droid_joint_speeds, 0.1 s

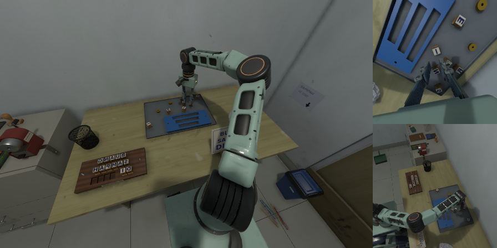R joints 42 61 68 74 -56 78 -115, 626 -79 79, 2 0 -100, 67 75 2, 28. Torso joints 220. Base. Camera -5 114 603, 63 -18 -76, -28 -96 0

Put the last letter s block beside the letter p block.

[-0.27, 0.31, -0.11, -1.09, -0.10, 0.28, -1.10, 0.80, 0.001, 0.000, 0.000, 0.00]
